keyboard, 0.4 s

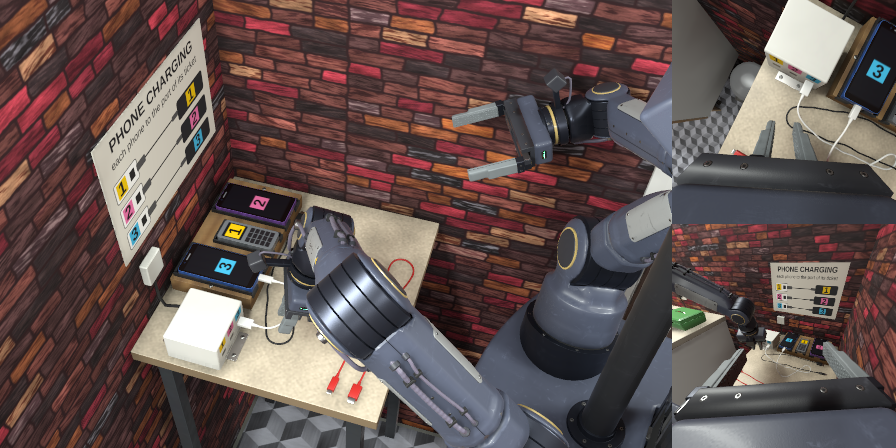R 213 815 928, -96 25 -9, -11 -7 99, 110. L -81 1060 767, -31 95 -2, -7 -1 100, 25. Camera 1997, 0 73 68, 100 0 0

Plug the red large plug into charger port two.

L> d65 f1 s34 q30 z3
